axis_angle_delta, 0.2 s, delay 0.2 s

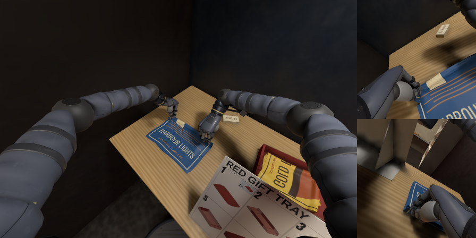R 503 -148 852, -19 -1 -98, -66 74 12, 0, tips 15 38 125, 22 50 126, 3 52 126, -13 47 121, -27 49 110. L 668 28 851, -15 -6 -99, -74 67 7, 0, tips 14 -42 125, 21 -48 125, 2 -52 126, -13 -47 122, -28 -48 110. Base. Head 0 49. Camera 128 0 1442, 66 0 -75, 0 -100 0

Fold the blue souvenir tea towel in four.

right position: 1.2 -1.1 -1.7; rotation: -0.69 -0.72 -0.03 1.2; thumb: 0.5 3.8 -1.9; index: -0.2 -2.1 -0.9; middle: 0.2 -1.1 -0.5; ring: 0.0 0.0 0.0; little: 0.0 0.0 0.0
left position: 1.2 -1.0 -1.7; rotation: -0.57 -0.82 -0.08 1.6; thumb: 0.5 -3.6 -2.0; index: -0.2 1.9 -0.9; middle: 0.2 1.2 -0.7; ring: 0.0 -0.1 0.0; little: 0.0 0.0 0.0
head: 0.0 0.2
